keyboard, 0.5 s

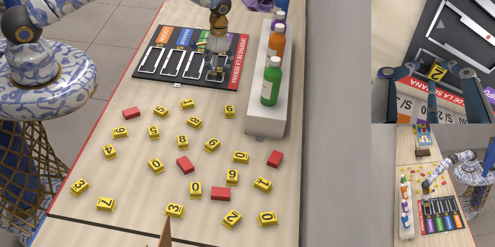R 110 906 1266, 0 100 -1, 23 1 97, 49, tips 0 -39 146, 27 12 150, -27 12 150. Base. Camera 945, 0 68 73, 100 0 0

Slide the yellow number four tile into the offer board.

> a18 r27 s19 e2 z19 thumb 0 -7 0 index 8 7 -3 middle -8 7 -3
